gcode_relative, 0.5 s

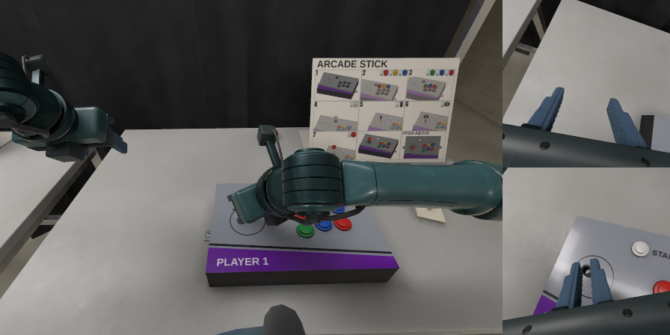R 408 51 121, 51 41 -76, 62 -78 -1, 13. L 436 329 201, 59 15 -79, 24 -97 0, 60. Base. Camera 113 9 457, 76 9 -65, 11 -99 0

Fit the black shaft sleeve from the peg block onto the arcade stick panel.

T1 G91 G1 X0.4 Y-0.6 Z-24.9 A-0.3 B-0.1 C0.1 S0.0
